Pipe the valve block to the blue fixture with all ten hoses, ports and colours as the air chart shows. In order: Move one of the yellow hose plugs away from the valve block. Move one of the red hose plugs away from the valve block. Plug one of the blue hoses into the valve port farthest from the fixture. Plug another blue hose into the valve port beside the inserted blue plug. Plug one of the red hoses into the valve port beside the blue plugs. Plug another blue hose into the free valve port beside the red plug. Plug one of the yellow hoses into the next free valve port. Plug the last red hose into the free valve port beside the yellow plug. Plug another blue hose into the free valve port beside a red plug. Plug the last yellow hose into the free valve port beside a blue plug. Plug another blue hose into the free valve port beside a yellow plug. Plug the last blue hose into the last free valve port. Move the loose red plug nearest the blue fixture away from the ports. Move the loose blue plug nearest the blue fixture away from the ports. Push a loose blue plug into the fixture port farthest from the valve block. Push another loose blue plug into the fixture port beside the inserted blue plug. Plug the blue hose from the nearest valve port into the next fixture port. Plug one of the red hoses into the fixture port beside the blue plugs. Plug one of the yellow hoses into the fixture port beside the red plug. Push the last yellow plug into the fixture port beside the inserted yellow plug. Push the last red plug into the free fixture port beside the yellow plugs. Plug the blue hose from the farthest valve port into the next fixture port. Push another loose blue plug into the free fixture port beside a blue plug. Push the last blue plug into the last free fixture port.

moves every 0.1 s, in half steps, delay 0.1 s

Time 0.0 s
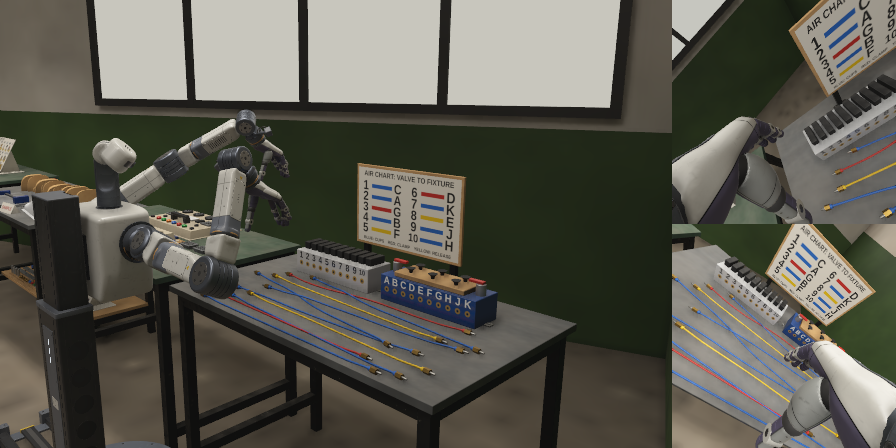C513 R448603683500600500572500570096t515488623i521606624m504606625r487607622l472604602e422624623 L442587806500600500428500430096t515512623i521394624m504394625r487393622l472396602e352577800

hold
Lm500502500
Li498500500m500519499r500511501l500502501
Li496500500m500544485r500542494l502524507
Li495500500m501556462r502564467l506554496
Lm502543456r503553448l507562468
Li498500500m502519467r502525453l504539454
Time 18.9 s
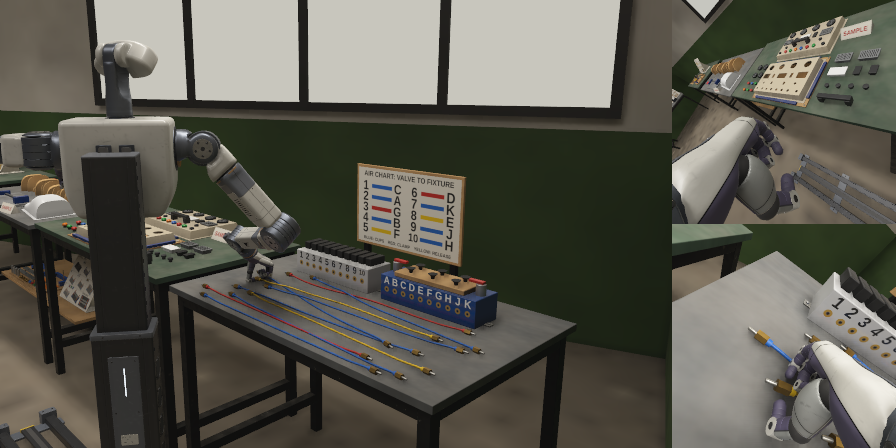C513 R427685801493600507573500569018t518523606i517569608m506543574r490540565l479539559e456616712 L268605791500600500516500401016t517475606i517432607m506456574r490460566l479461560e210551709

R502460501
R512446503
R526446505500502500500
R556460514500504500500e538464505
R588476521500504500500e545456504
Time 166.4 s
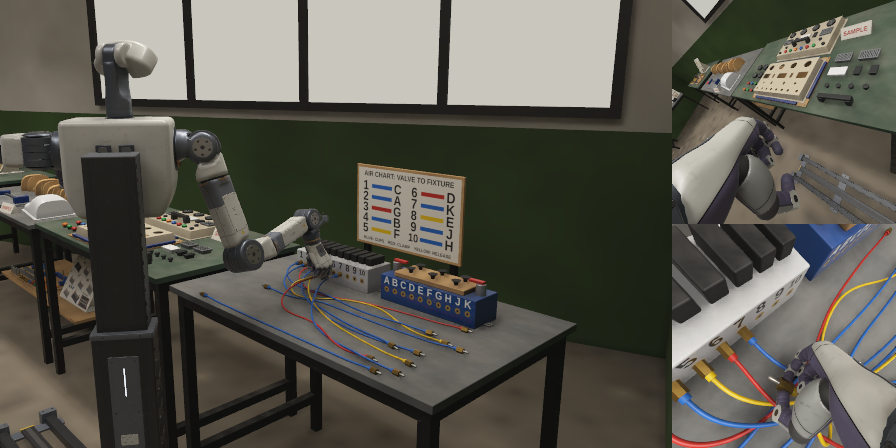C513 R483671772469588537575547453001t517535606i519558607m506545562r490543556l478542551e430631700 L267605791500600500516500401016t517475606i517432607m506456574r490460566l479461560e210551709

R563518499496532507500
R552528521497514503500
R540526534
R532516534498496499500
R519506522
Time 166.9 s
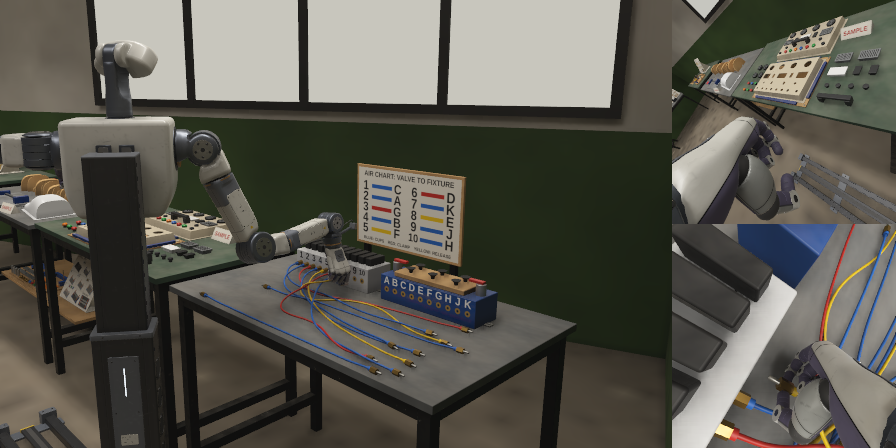C513 R499676774472586542557550435001t517535606i519558607m506545562r490543556l478542551e438627712 L268605791500600500516500401016t517475606i517432607m506456574r490460566l479461560e210551709

hold
hold
hold
hold
R500502500
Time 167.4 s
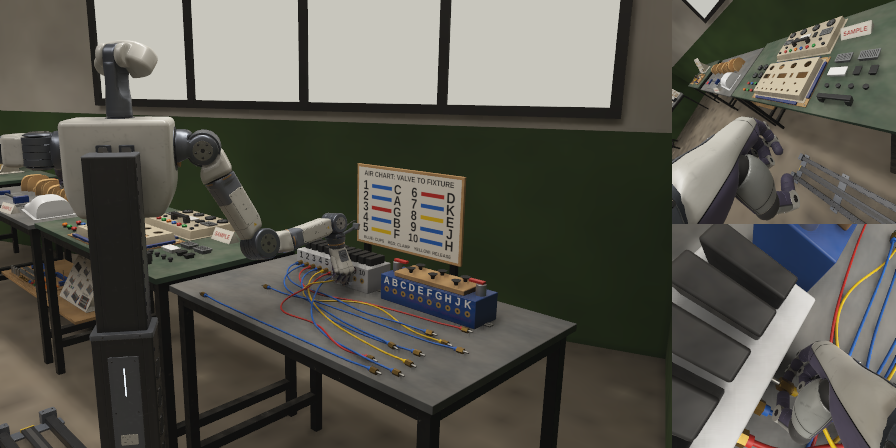C513 R501677777471587541559550436001t517535606i519558607m506545562r490543556l478542551e440626715 L267605791500600500516500401016t517475606i517432607m506456574r490460566l479461560e210551709

Rt505525482i505477484
hold
hold
hold
hold
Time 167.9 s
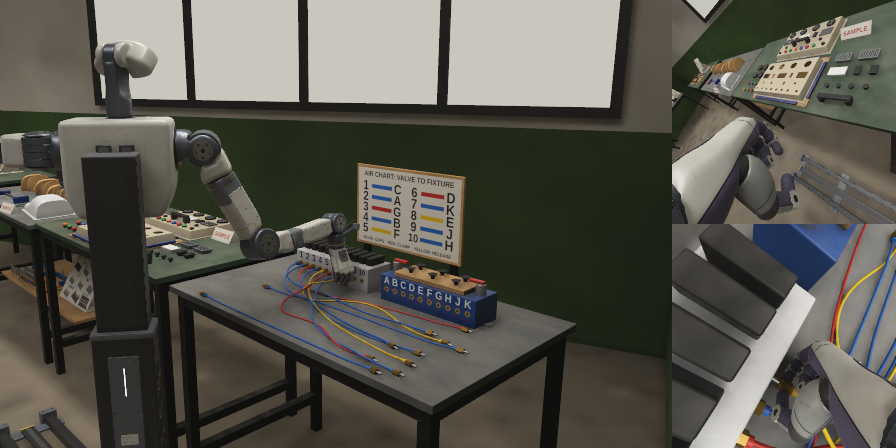C513 R501677777471587541559550436002t518535606i519558607m506545562r490543556l478542551e440626714 L268605791500600500516500401016t517475606i517432607m506456574r490460566l479461560e210551709

hold
hold
hold
hold
R502498501500494500500e509498492
R506498502502488499500
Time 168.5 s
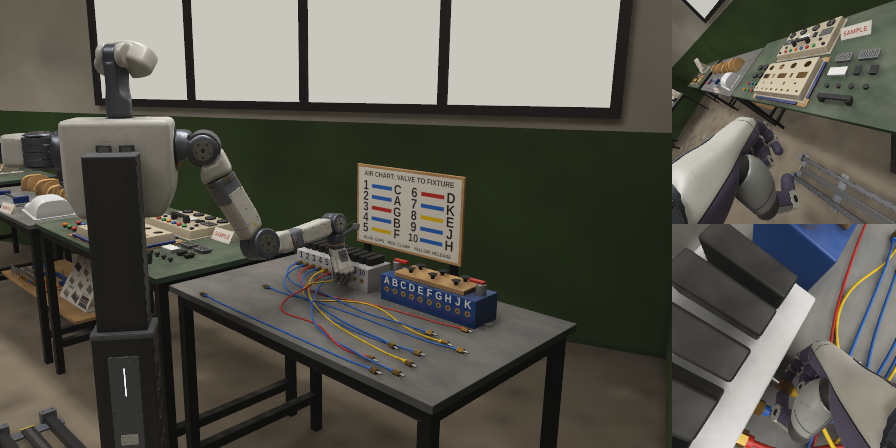C513 R501677777471587541559550436002t518535606i519558607m506545562r490543556l478542551e440626714 L268605791500600500516500401016t517475606i517432607m506456574r490460566l479461560e210551709

R508498502
R505498504
R507500506
R508500509
R509498511498502501500
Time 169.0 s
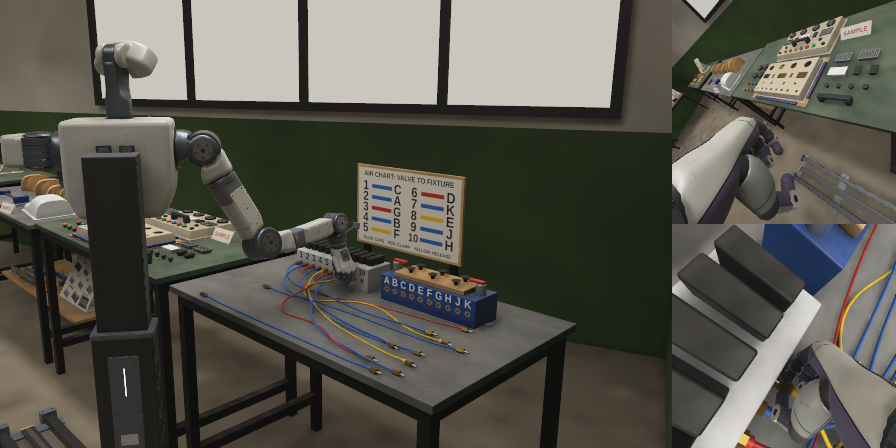C513 R502677777470586541562550440002t518535606i519558607m506545562r490543556l478542551e442625714 L268605791500600500516500401016t517475606i517432607m506456574r490460566l479461560e210552709

R507498510
R507498506
hold
R505498505
hold
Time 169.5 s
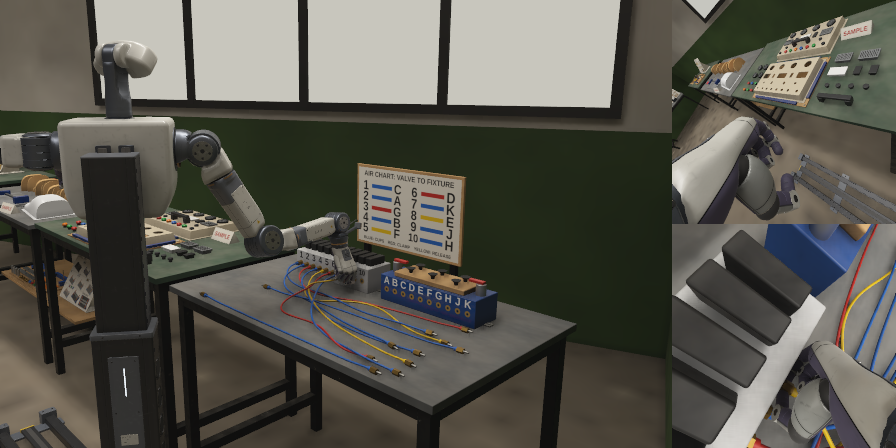C513 R503677778470587540561550438002t518535606i519558607m506545562r490543556l478542551e443624716 L267605791500600500516500401016t517475606i517432607m506456574r490460566l479461560e210552709

hold
R510498509519504514500
R513498512535508529500
R515498513540510541500
R513496512531508536500
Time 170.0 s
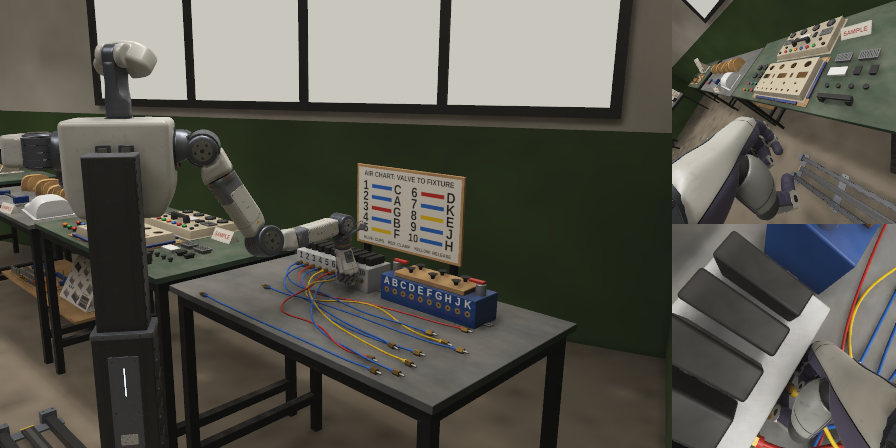C513 R504677780463578551554563443001t518535606i519558607m506545562r490543556l478542551e444624717 L267605791500600500516500401016t517475606i517432607m506456574r490460566l479461560e210552709

R513496512490508497500
R513496514456506465500
R513494514488504492500
R513494512532502532500
R516496511510498507500
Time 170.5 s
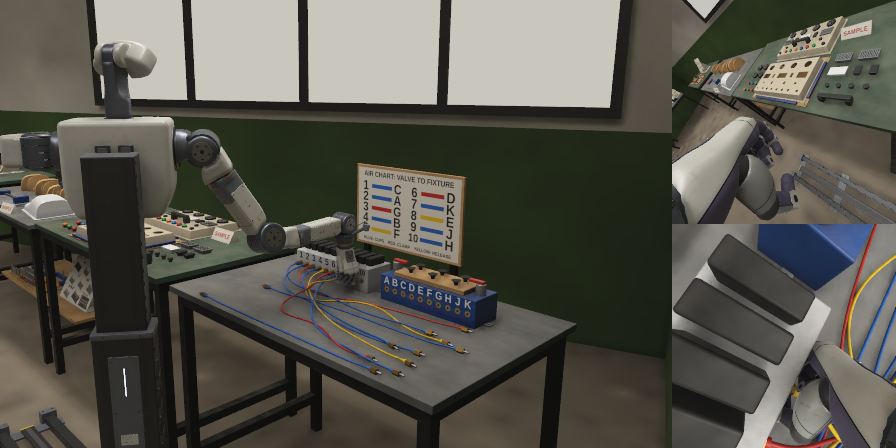C513 R505676781463577551547563438001t515536605i518558607m506545562r490543556l478542551e445622720 L267605791500600500516500401016t517475606i517432607m506456574r490460566l479461560e210552709

R516494511469496464500
R510498509492496483500
R508500509538496527500
R510500507539496532500
R510498507519496514500
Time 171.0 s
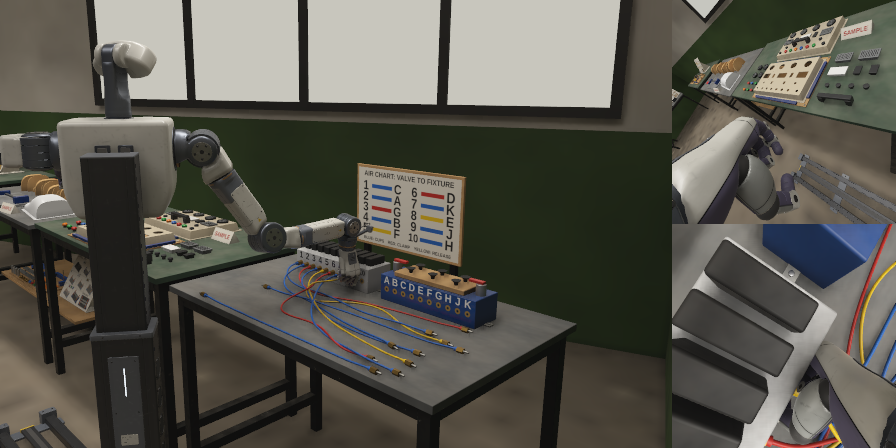C513 R505676782458569558544572446001t516536605i518558607m506545562r490543556l478542551e446622720 L267605791500600500516500401016t517475606i517432607m506456574r490460566l479461560e210552710

R510498509
hold
R508498509
R505498504503498497500
R501500498504494495500
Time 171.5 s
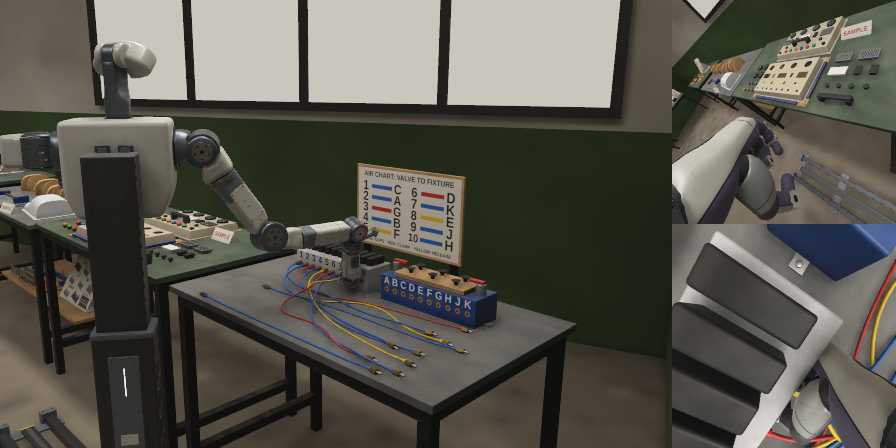C513 R505676782453562563540578452001t516536605i518558607m506545562r490543556l478542551e447621720 L267605791500600500516500401016t517475606i517432607m506456574r490460566l479461560e210552709

R497500495504494495500
R494500492503494497500
hold
hold
R495500495
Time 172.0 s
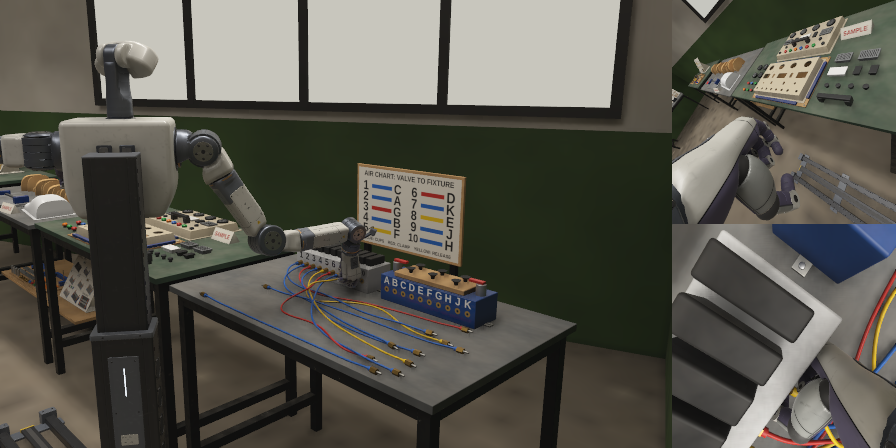C513 R505676781453562563544578456001t518535605i519558607m506545562r490543556l478542551e445623717 L268605791500600500516500401016t517475606i517432607m506456574r490460566l479461560e210552709

hold
hold
R502500501496502499500
R507500506491504495500
R509498507484504489500
R509498507480504484500
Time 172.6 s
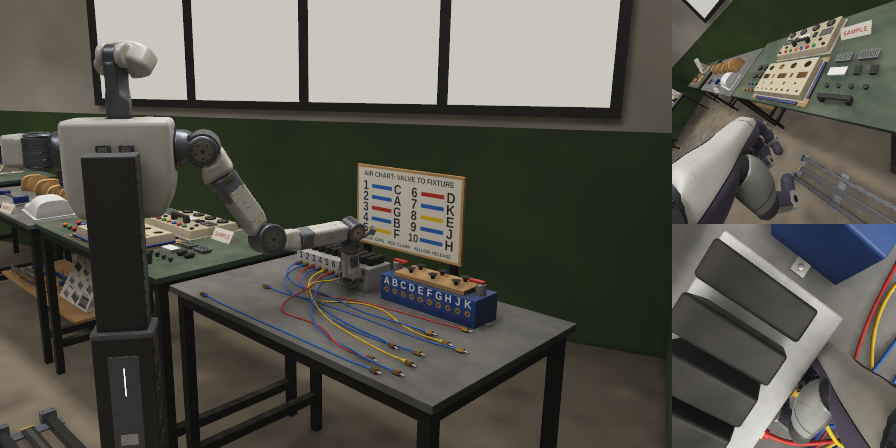C513 R505676781455566560545575452001t517536605i518558607m506545562r490543556l478542551e446623718 L267605791500600500516500401016t517475606i517432607m506456574r490460566l479461560e210552710

R505500504486500484500
R500500500495494488500t504519488i504481488
R501500498t501507497i501492497
Rt500499500i500501500
Rt500497501i500503500
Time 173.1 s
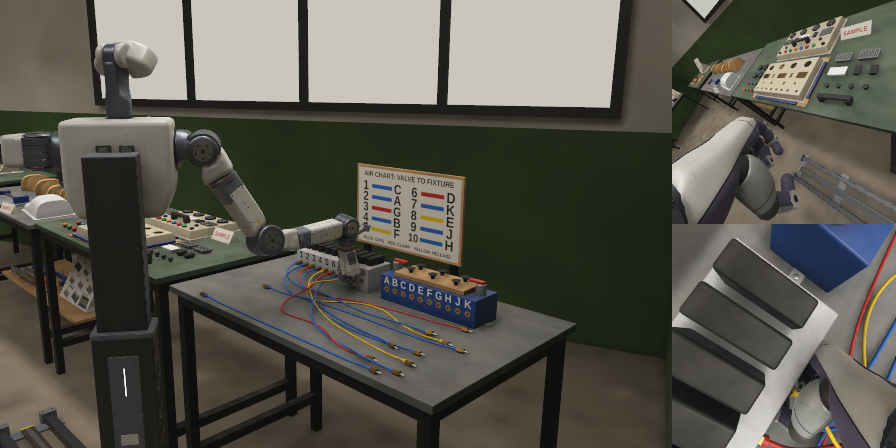C513 R505676781461574554553566447002t517535606i518559608m506545562r490543556l478542551e444624717 L268605791500600500516500401016t517475606i517432607m506456574r490460566l479461560e210552710

Rt500495500i500504499
Rt499489500i499510499m500499505r500498503l501498503
R500500500t500489500m500498507r500499503l501497504
Rt500495500i499505500m500499508r500498506l500498504
Rt501501500m500500507r500499503l501498504
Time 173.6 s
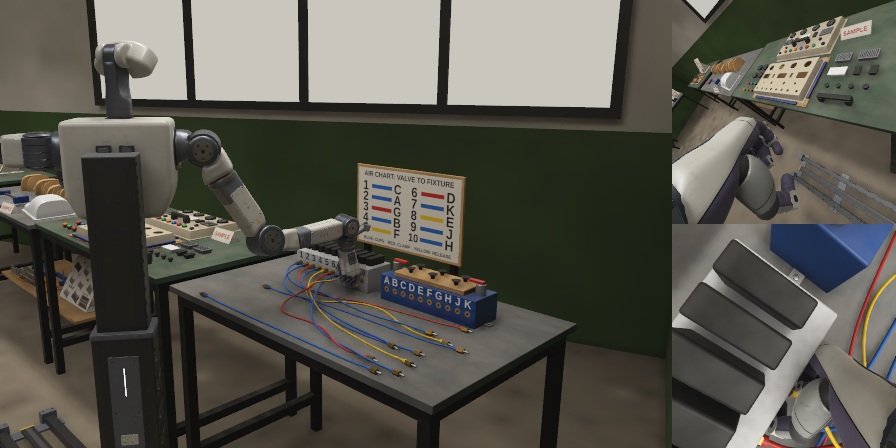C513 R505676781461575554553566447018t517523606i517569608m506544568r490542559l478540554e444624717 L268605791500600500516500401016t517475606i517432607m506456574r490460566l479461560e210552709

Rm500500505r500500502
R501496496r500500502l501499503
R505482483501498498500
R502468470501494496500r500500502e504502466
R488462468500484492500r500500502l500500501e496508455
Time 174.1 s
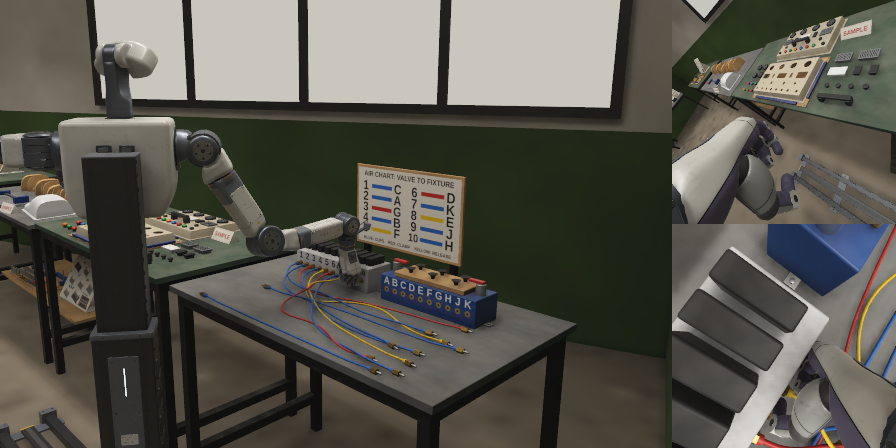C513 R506674779461575554554566447016t518525606i517569608m506543574r490541563l479538558e444624716 L268605791500600500516500401016t517475606i517432607m506456574r490460566l479461560e210552709

R473464471498470485500r500500502
R458466478500460479500l500501501
R449464481501454475500r500499501
R431472480499450475500r500499501
R415480478499450475500
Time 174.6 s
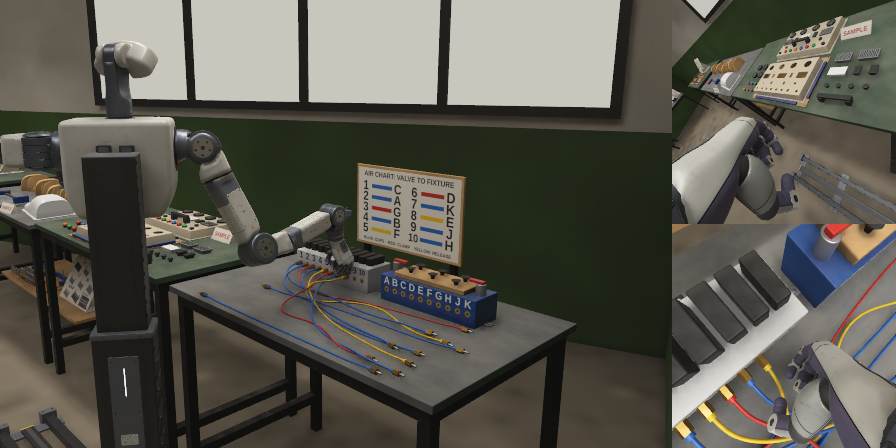C513 R496664771460582541579553469015t518526606i517569608m506543574r490541565l478539559e440627701 L268605791500600500516500401016t517475606i517432607m506456574r490460566l479461560e210552709

R398492477500456479500
R383502479501462482500e445504416
R379508480501464482500e467488405
R377510480501464482500e493470398
R377512480501464484500e516458407
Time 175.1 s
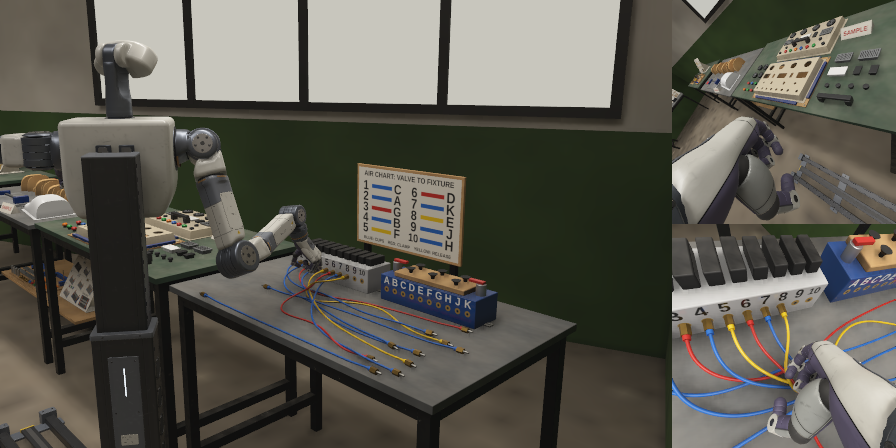C513 R467664765466590525594535502015t518526606i517569608m506543574r490540566l478539559e428628679 L267605791500600500516500401016t517475606i517432607m506456574r490460566l479461560e210551710

R379512480501464484500e508464427
R376518483499464483500e509468446
R377522488501466484500e504478466
R379528488501464484500e488490476
R379528488499464483500e493498490
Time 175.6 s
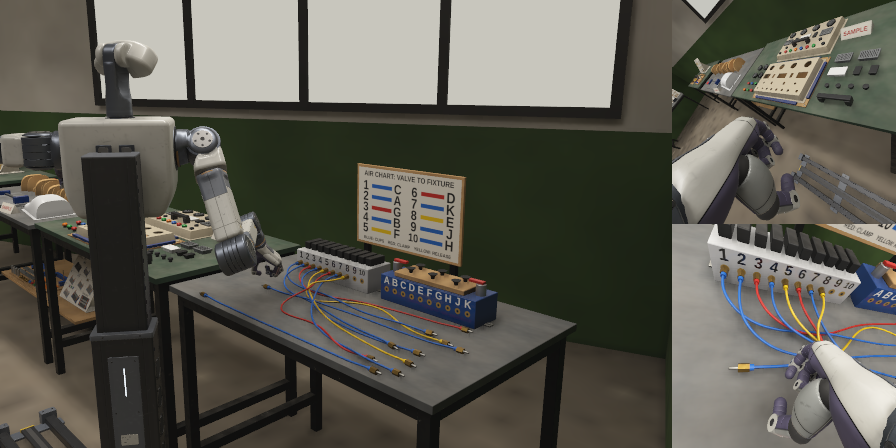C513 R434668760475596515593519533015t518526606i517569608m506543574r490540566l478539559e430620662 L268605791500600500516500401016t517475606i517432607m506456574r490460566l479461560e210551710

R378522484499464481500e497500497
R379512480501466482500e490502499
R382502475501468484500e493506504
R389494475500468485500e497508512
R407490476499472487500e489510509
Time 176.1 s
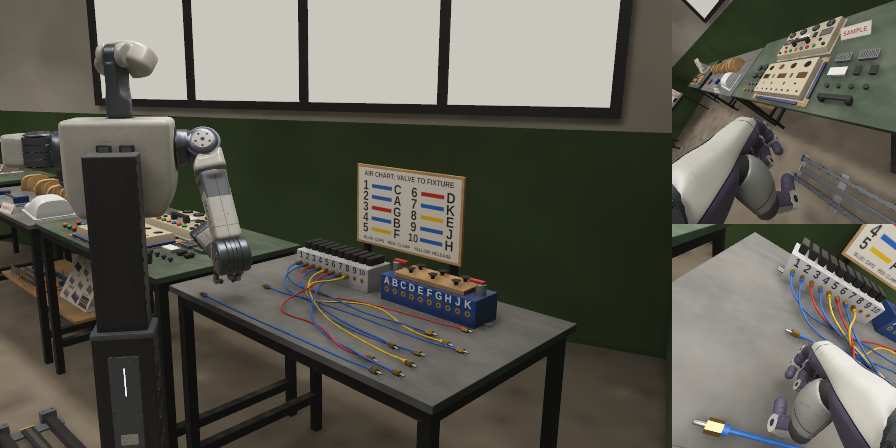C513 R403672755488599509580504560015t518526606i517569608m506543574r490540566l478539559e427620660 L268605791500600500516500401016t517475606i517432607m506456574r490460566l479461560e210551710

R430490482498480491500e482508503
R462494489499488496500
R487500496
R500502500
hold
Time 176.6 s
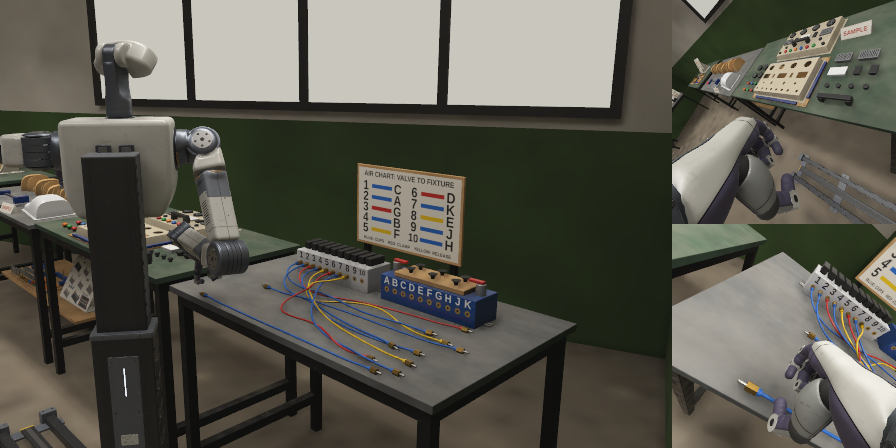C513 R390670751493599507571500570015t518526606i517569608m506543574r490540566l478539559e425622662 L268605791500600500516500401016t517475606i517432607m506456574r490460566l479461560e210551710

hold
hold
R486526513e510514530
R474550526e505524549
R478558527e492524541
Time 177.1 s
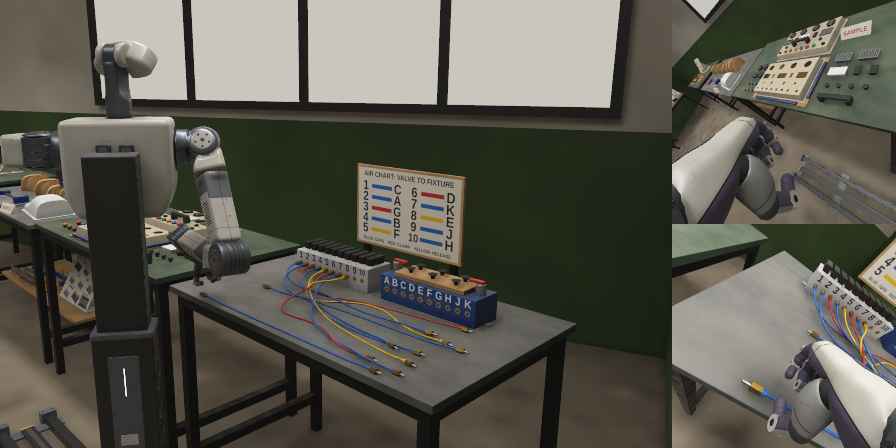C513 R389674753493599508571500570015t518526606i517569608m506543574r490540566l478539559e425623664 L267605791500600500516500401016t517475606i517432607m506456574r490460566l479461560e210551710

R484552518e485516523
R490544507e490508512
R496534501t500505500i501495500
R500520500
Ri501495500
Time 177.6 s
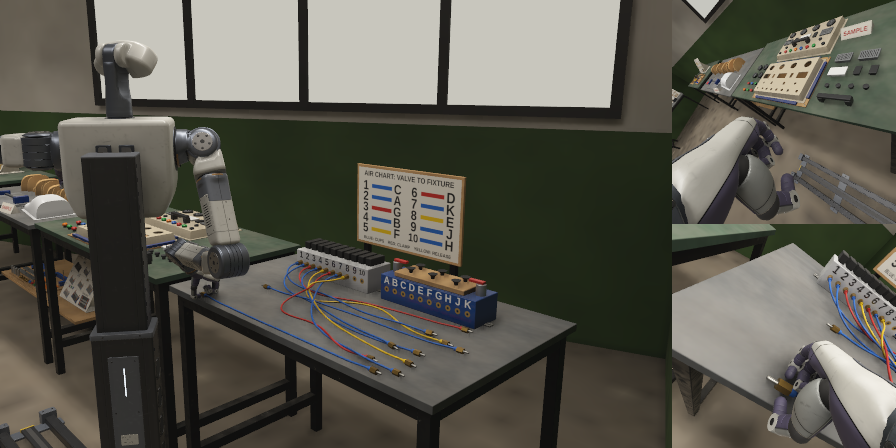C513 R386685757493599508571500570013t517527606i518566607m506543574r490540566l478539559e423627670 L267605791500600500516500401016t517475606i517432607m506456574r490460566l479461560e210551709

Ri500496501
Ri500496501
Rt500502501i500496501
R501506498t500503501i500496501
Rt500504500i500495500
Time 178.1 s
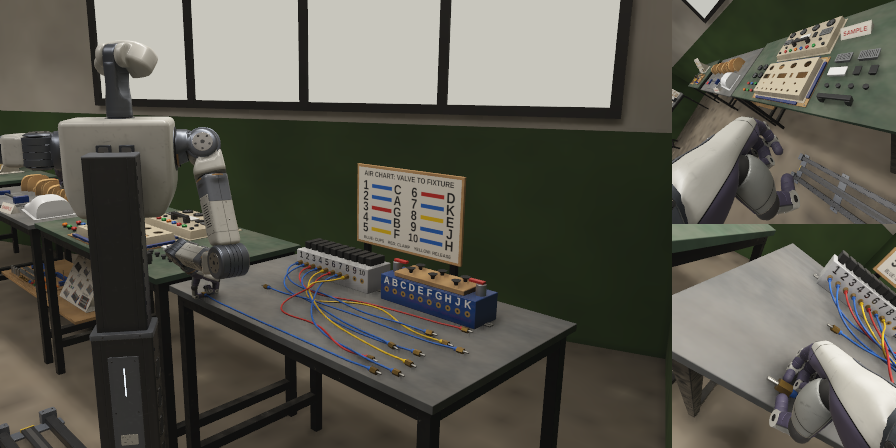C513 R386685757493599508572500570007t517530606i518561608m506543574r490540566l478539559e423627671 L268605791500600500516500401016t517475606i517432607m506456574r490460566l479461560e210551710

Rt501504498i501496498
Rt502514493i503487492m500500498r500501498l501500498
Rt503523486i505479485m500500497r500500497
Rt503525485i504478484m500500497l501500497
Rt504526485i504478485m500500497r500500497
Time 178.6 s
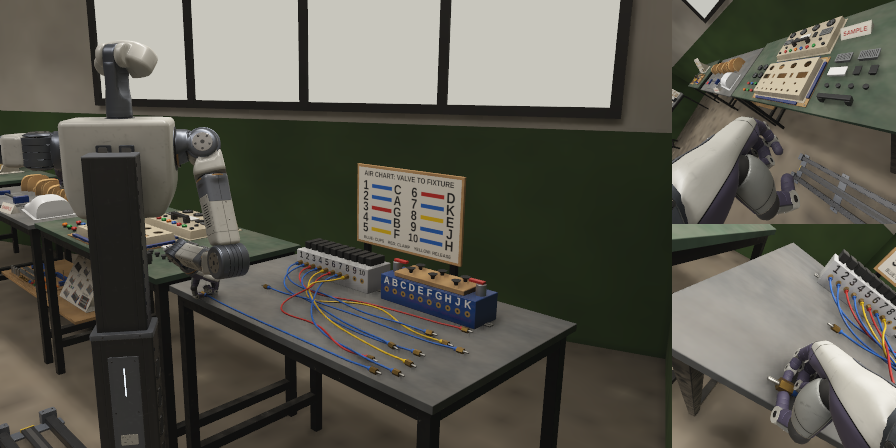C513 R386686757493599507571500570001t518534604i520557605m506543571r490540564l479539558e423627671 L268605791500600500516500401016t517475606i517432607m506456574r490460566l479461560e210552709

Ri504478486m500500497r500500497l501500498
Rm500500497l500500498
Rm500500497r500500497l500500498
hold
R502502501m500500497r500501497l500501498
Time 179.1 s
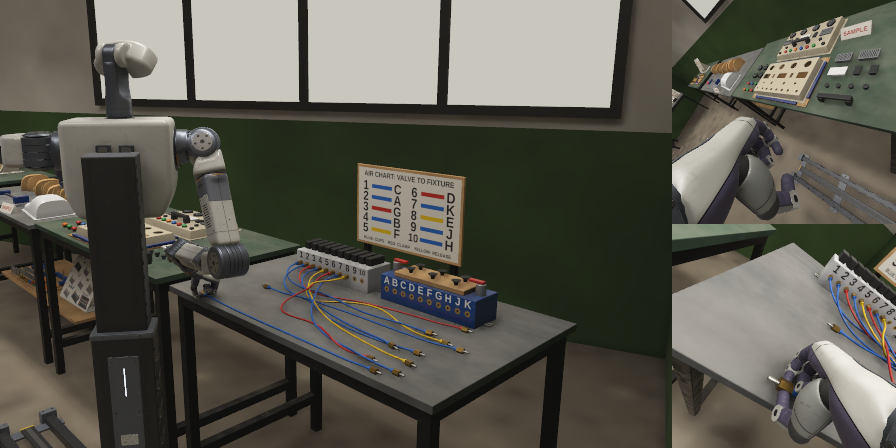C513 R385686757492599507571500570001t518535605i519557606m506544567r490540560l479539554e423627671 L267605791500600500516500401016t517475606i517432607m506456574r490460566l479461560e210551709

R502490501
R502472501500504500500
R502454501501514504500t504525482i505477484m500501498r500501498l500501498e508502509
R504444499500524508500e505504512
R521442500500536515500e500502506
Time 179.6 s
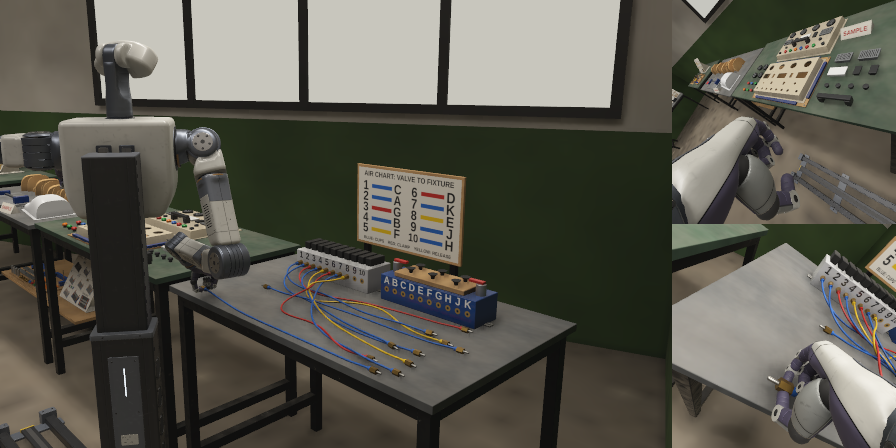C513 R386679757491599508576501565001t518535606i519557606m506544564r490541557l478541552e423627671 L268605791500600500516500401016t517475606i517432607m506456574r490460566l479461560e210552710

R545448502499546516500m500501499r499501499l500501499e497498495
R582468503499548516500e513490485
R613490503499544516500e525482478
R630502504499542516500e531480478
R631502506499542516500e528482483
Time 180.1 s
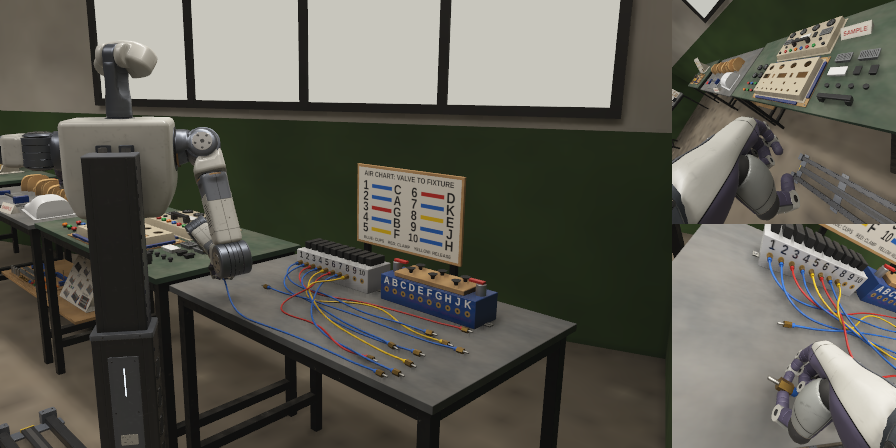C513 R405670758480597514594515530001t518535606i519557606m506545563r490542556l478542551e426625668 L267605791500600500516500401016t517475606i517432607m506456574r490460566l479461560e210552709

R629502506498542514500e521486491
R630502504498544514500e518490497
R627502505500544515500e517496505
R629502506500544515500e517500513
R630502504500544515500e529500523
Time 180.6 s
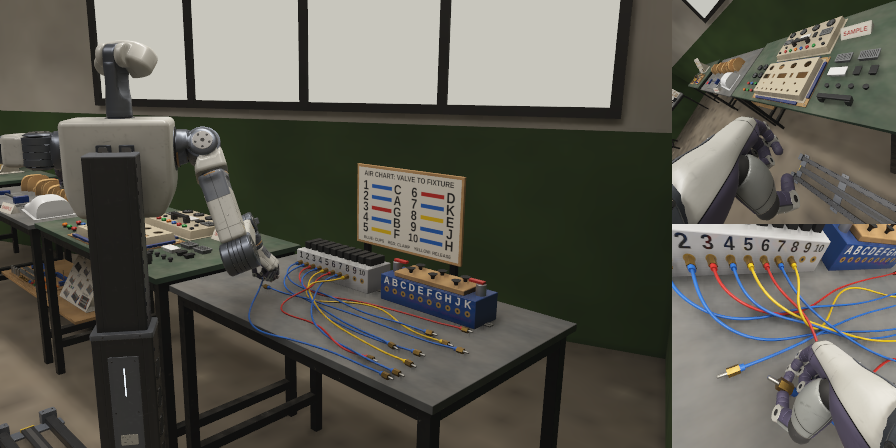C513 R440671759473593523595530492001t518535606i519557606m506545563r490542556l478542551e432621666 L267605791500600500516500401016t517475606i517432607m506456574r490460566l479461560e210551709

R628502503500542515500e537498529
R629502506498542514500e535500537
R629502506498544514500e530502548
R628502503500544515500e533502553
R626502504500542515500e538500557
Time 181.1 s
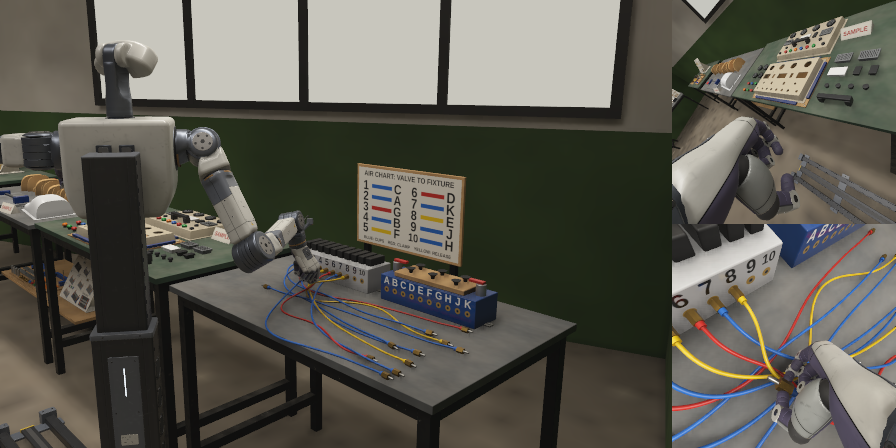C513 R474671761471589534579543456001t518535606i519557606m506545563r490542556l478542551e441622675 L268605791500600500516500401016t517475606i517432607m506456574r490460566l479461560e210551709

R621502505498540514500e540494563
R612506509499536512500t504525481i505478485r500501500e542488566
R584518520500524506500
R560528530499512502500
R540524534
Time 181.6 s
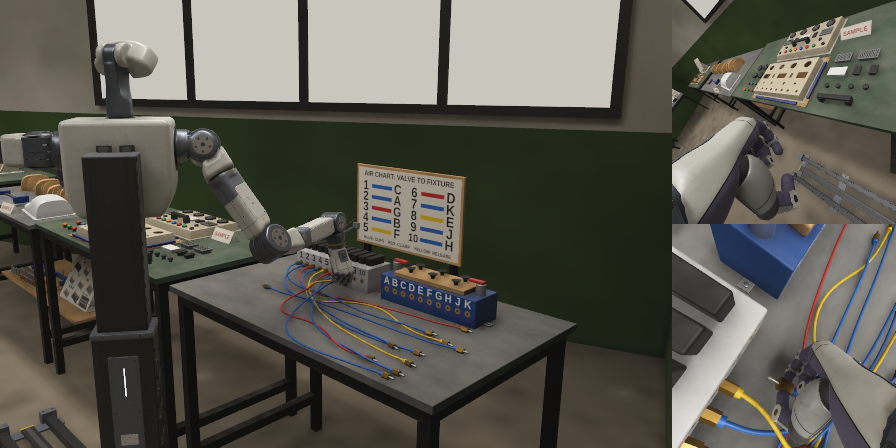C513 R502674765472586543557551435001t518535606i519558606m506545563r490543556l478542551e451620691 L268605791500600500516500401016t517475606i517432607m506456574r490460566l479461560e210551709

R532514532496500499500
R517506519
hold
R500500500
hold
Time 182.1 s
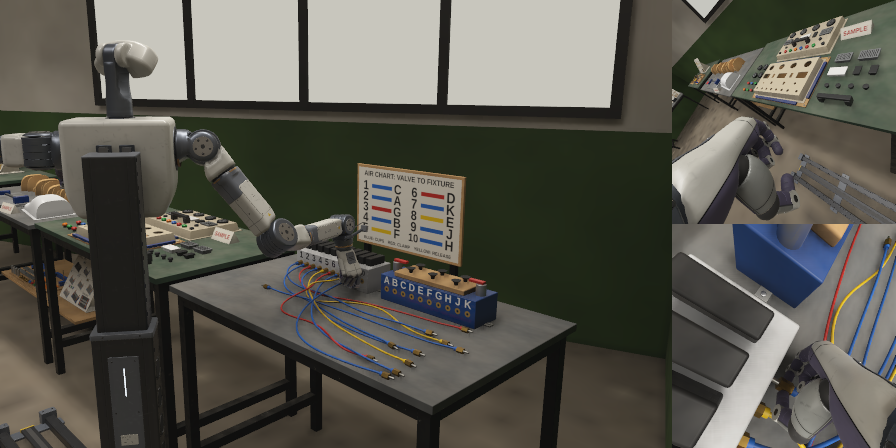C513 R508677770472587541557550434001t518535606i519558606m506545563r490543556l478542551e455618701 L268605791500600500516500401016t517475606i517432607m506456574r490460566l479461560e210551710

hold
R499500502502498499500
R501500504503496497500
R503498505502496499500
R505498505
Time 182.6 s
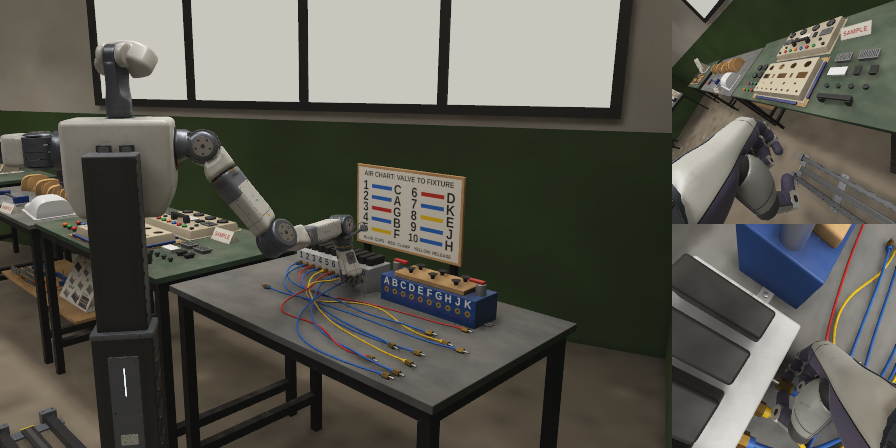C513 R508677770473587542559550436001t518535606i519558606m506545563r490543556l478542551e455618701 L268605791500600500516500401016t517475606i517432607m506456574r490460566l479461560e210551710

R507500506
R508500509
R508500509500502500500
R508498509498504501500
R506498508
